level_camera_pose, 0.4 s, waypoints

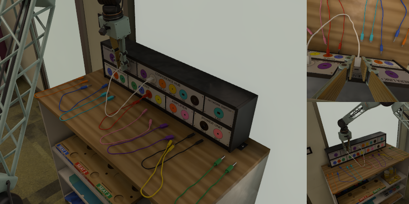R -155 646 1288, 8 99 8, -68 0 73, 20. Base. Camera 817, 0 56 83, 100 0 0
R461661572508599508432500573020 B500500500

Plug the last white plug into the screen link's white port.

R462661573508599507433500574001
